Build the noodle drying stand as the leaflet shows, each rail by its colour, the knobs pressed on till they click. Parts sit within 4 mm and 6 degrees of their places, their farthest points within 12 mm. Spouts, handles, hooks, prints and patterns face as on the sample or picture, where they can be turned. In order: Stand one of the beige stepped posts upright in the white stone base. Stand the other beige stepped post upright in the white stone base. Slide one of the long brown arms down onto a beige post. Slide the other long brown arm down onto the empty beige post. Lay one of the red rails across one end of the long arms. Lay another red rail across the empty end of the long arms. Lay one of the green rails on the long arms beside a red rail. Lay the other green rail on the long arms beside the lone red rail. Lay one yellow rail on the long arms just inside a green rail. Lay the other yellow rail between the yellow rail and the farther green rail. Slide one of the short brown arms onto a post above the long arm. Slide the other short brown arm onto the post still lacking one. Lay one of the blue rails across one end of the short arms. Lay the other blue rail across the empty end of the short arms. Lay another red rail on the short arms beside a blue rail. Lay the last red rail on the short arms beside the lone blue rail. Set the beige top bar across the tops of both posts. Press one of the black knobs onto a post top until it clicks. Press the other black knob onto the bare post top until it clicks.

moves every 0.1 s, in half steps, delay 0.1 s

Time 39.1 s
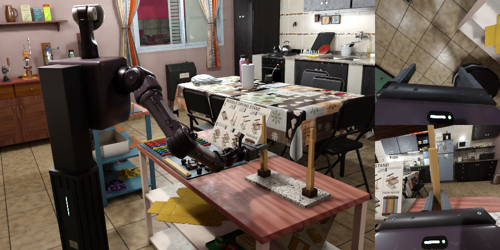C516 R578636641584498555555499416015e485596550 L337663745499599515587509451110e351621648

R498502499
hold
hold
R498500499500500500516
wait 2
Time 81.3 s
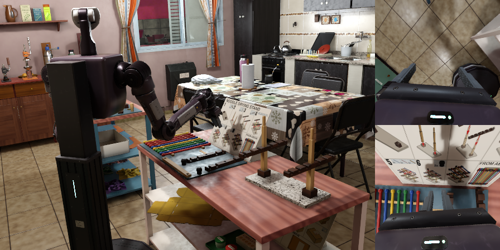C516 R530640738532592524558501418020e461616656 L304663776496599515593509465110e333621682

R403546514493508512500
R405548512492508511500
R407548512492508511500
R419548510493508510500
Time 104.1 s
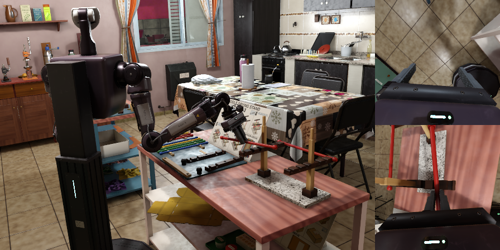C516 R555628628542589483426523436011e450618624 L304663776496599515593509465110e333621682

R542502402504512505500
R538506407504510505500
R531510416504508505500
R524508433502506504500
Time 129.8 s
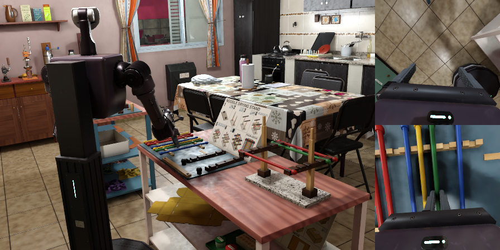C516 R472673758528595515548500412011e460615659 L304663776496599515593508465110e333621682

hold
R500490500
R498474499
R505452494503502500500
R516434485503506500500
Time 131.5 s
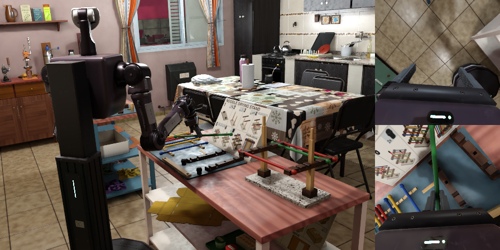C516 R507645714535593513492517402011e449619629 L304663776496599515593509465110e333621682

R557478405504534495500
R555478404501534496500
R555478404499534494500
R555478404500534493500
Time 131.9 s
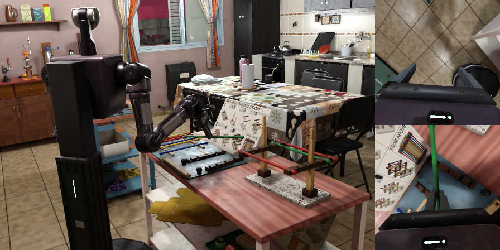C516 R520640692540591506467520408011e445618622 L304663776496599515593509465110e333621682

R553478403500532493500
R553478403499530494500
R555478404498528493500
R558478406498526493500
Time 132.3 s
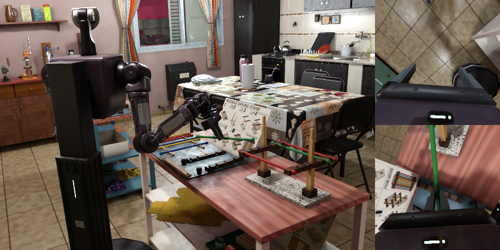C516 R532635671544590495446522419011e444617618 L304663776496599515593509465110e333621682

R563480407499522494500
R563480410498520496500
R564482413498520496500
R565484411500518497500
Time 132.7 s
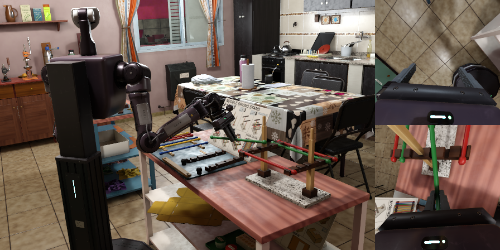C516 R546631651546588486433524429011e447617620 L304663776496599515593509465110e333621682

R565488411500516500500
R562490412502514501500
R560494410503512502500
R556500410505510504500
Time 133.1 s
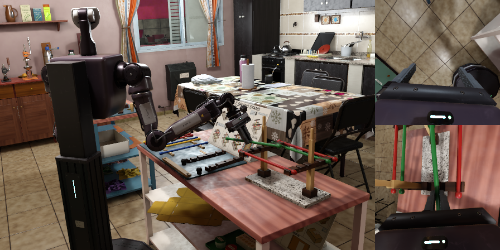C516 R562629628543588481424524440011e459616625 L304663776496599515593509465110e333621682

R551506413506508505500
R545508421508506506500
R534508436506504505500
R522506456505502504500
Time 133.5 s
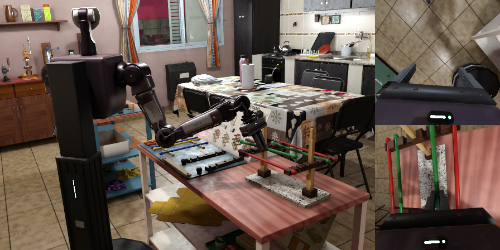C516 R572630612538591483420524445011e468614628 L305663776496599515593509465110e333621682

R512502474
R506498485
R501500491500500500500
hold
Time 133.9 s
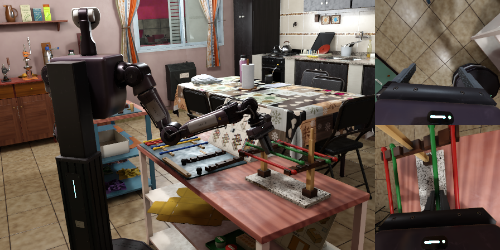C516 R576632605536592485419523447011e472611628 L305663776496599515593509465110e333621682

hold
hold
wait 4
R496496499
hold
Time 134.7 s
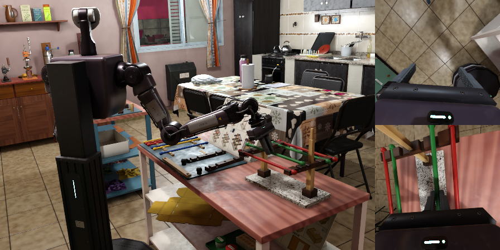C516 R576632604536592485419523447011e473611628 L305663776496599515593509465110e333621682

hold
hold
R497506498
R495514496
R494518498
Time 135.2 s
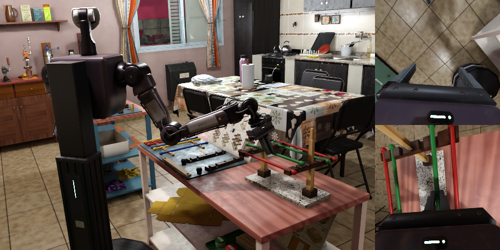C516 R576632604536592485419523447011e472611628 L305663776496599515593509465110e333621682

R496516499
R498514499
R498514499
R497516500
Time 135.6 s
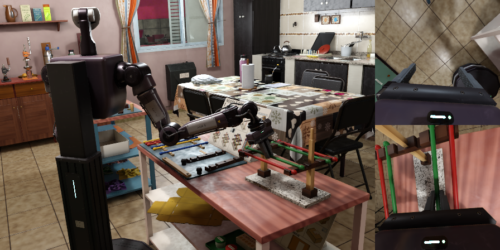C516 R576636604536592485419523447011e471612629 L305663776496599515593509465110e333621682

R497514500
R498506499
hold
hold
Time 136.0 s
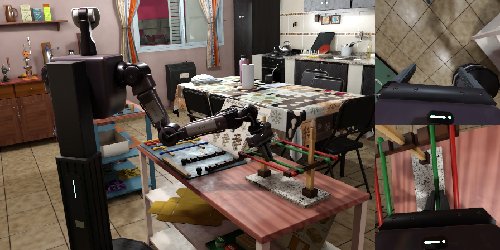C516 R576639604536592485419523447011e470613629 L305663776496599515593509465110e333621682

R497498498502500501510
hold
hold
hold
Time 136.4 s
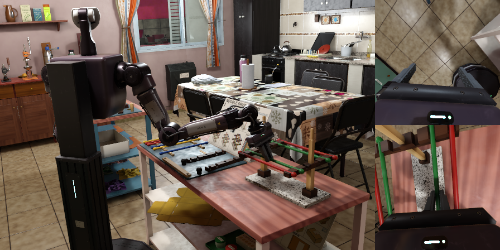C516 R576639604536592486419523447011e470612629 L305663776496599515593509465110e333621682

R498498499
hold
R494490501
R490476503
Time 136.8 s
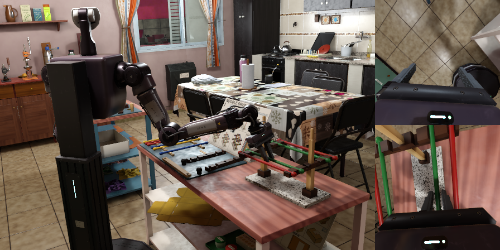C516 R575639604536592486419523447021e470613629 L305663776496599515593509465110e333621682

R485466511500498497500
R479462519498496499500
R473466540498492499500
R471472568497486498500
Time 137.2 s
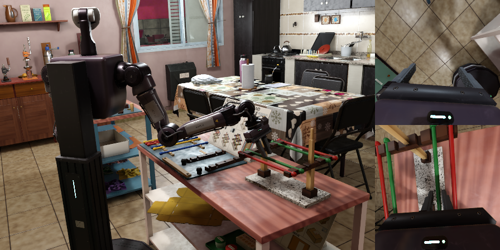C516 R573633607537592486420524445021e469613630 L305663776496599515593509465110e333621682

R465482588496482499500
R464490597496478499500
R464498600496476499500
R463504599496476499500
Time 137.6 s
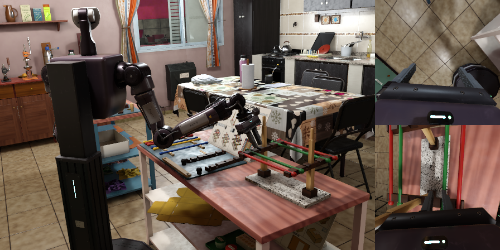C516 R566629625540591488428523434021e462617632 L304663776496599515593509465110e333621682

R461510598497476500500e468510514
R460514599499476502500
R460516599499476502500
R457518597499476502500
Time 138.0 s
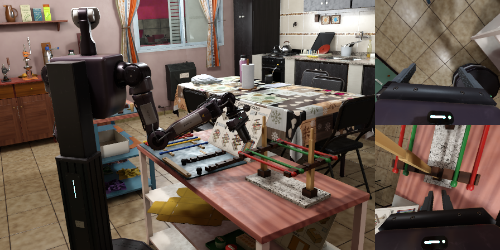C516 R556632650541591493443520420021e453619634 L304663776496599515593509465110e333621682

R453518595500476503500
R452518593499476504500
R449520594499476504500
R447520593499474504500
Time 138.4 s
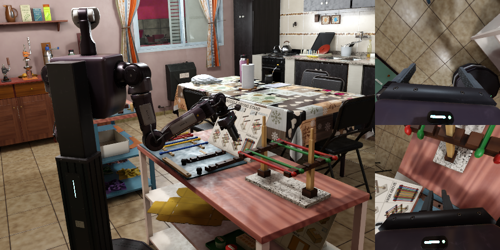C516 R548636669540592499456518412021e450620634 L304663776496599515593509465110e333621682

R446520592499474504500
R444520590499476504500
R444520588498476506500
R442520586498476506500
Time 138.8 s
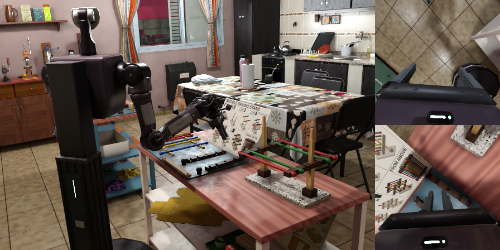C516 R536641690537593505473516405021e449620634 L304663776496599515593509465110e333621682

R438520586498476506500
R436518584498476506500
R434518583498476506500
R431518581499474504500
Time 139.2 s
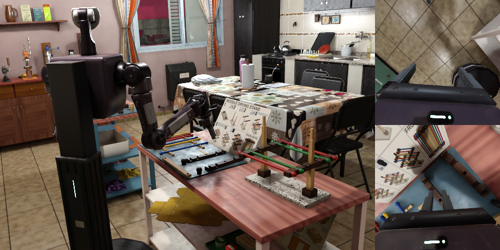C516 R522645710531595509491512401021e451620638 L304663776496599515593509465110e333621682

R431518578496474505500
R429518577496476505500
R426518577496476505500
R426518575496476505500
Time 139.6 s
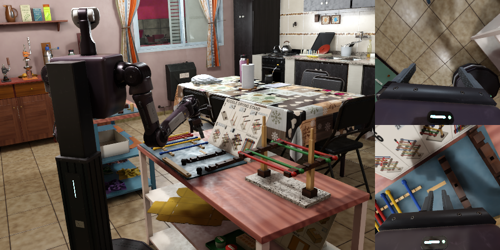C516 R505650730525596512512509401021e453619646 L304663776496599515593509465110e333621682

R424516573495478504500
R423516572495478504500
R422518569495476504500
R422520567495474504500
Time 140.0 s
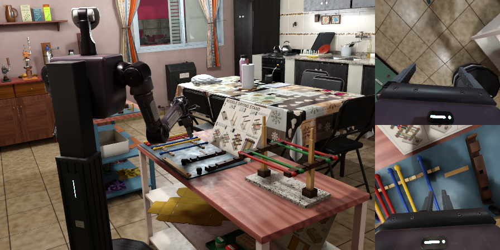C516 R490654745521597512527506404021e454618654 L304663776496599515593509465110e333621682

R425520562493476502500
R430520555494480501500
R444516543497486500500
R463510527499490502500
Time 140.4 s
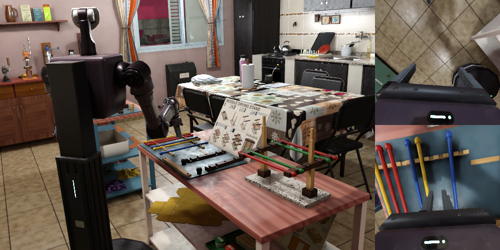C516 R473659760518598510543501410021e453616665 L304663776496599515593509465110e333621682

R478506516
R487504508499498502500
hold
R500498500502498501500
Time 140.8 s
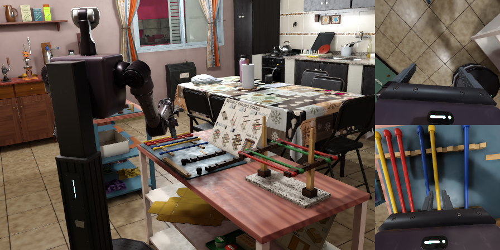C516 R467661764517598509547500412021e451614669 L304663776496599515593509465110e333621682

hold
hold
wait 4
R502500497
hold
